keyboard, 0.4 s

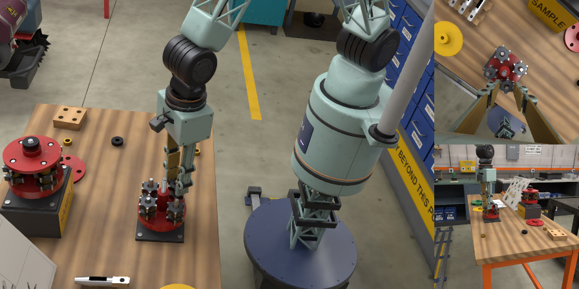R 7 807 838, 0 100 0, -53 0 85, 42. Camera 924, 8 63 77, 99 -13 0

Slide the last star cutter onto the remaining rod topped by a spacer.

> f3 z10
